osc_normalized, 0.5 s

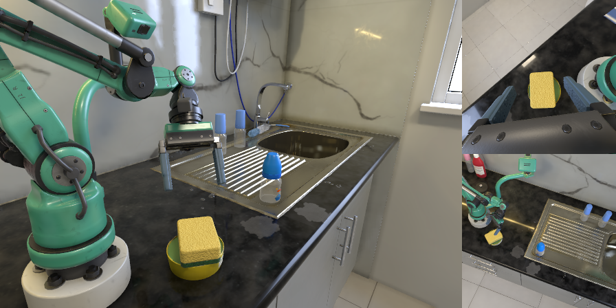R 180 38 157, 12 -54 -83, -98 -22 0, 76. Camera 185 -375 342, 12 94 -32, 99 -12 2

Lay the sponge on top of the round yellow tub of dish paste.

done
